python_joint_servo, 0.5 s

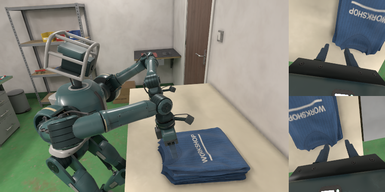R joints 121 30 -111 82 -69 79 -155, 551 -140 972, 19 8 -98, 39 -92 0, 51. L joints 123 22 -104 98 -73 87 -85, 454 69 969, 20 10 -97, 39 -92 -2, 50. Torso joints 257. Base. Camera 654 -660 1467, -33 83 -44, 94 35 -6
right.servo_j([2.104, 0.515, -1.933, 1.428, -1.197, 1.371, -2.706])
right.gripper.move(0.051)
left.servo_j([2.140, 0.380, -1.820, 1.718, -1.277, 1.522, -1.484])
left.gripper.move(0.050)
torso.move(0.257)
base.move(0.000, 0.000, 0.000)

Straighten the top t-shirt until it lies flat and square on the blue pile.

right.servo_j([2.086, 0.502, -1.940, 1.447, -1.199, 1.375, -2.686])
right.gripper.move(0.049)
left.servo_j([2.121, 0.388, -1.816, 1.727, -1.263, 1.512, -1.480])
left.gripper.move(0.045)
